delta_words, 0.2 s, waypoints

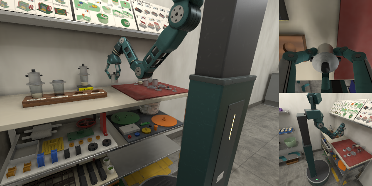R -174 148 961, 0 100 0, 100 0 3, 44, tips 0 -30 152, 26 15 152, -27 15 152. Base. Camera 266, 1 26 96, 100 -3 0

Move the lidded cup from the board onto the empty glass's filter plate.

R left 43 up 12 near 35 tipaway 0 close 15t500511497i487492495m515492495 B500500500
